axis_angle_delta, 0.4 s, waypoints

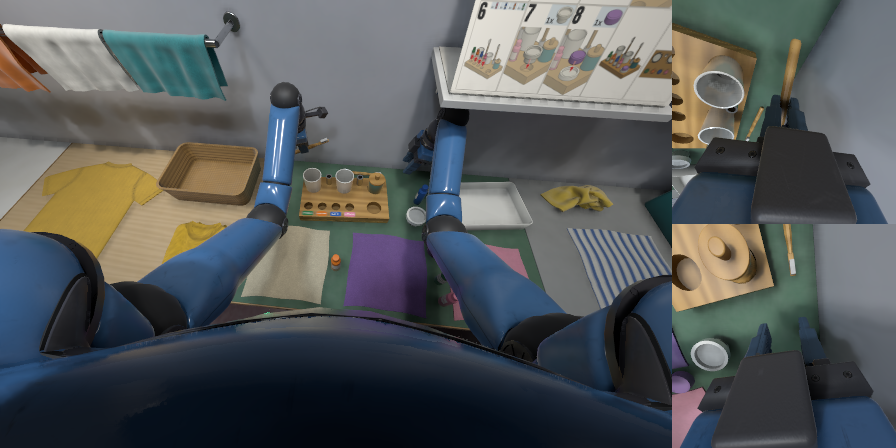R 675 -212 118, 12 26 -96, 99 -3 12, 41. L 695 161 157, 28 -4 -96, 93 25 26, 12. Base. Camera 95 4 725, 47 3 -88, 7 -100 0

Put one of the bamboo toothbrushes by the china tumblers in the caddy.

right position: 0.0 0.0 0.0
left position: -1.6 -2.8 2.3; rotation: -0.82 -0.40 0.40 27.0; gripper: 0.0
base: 0.0 0.0 0.0
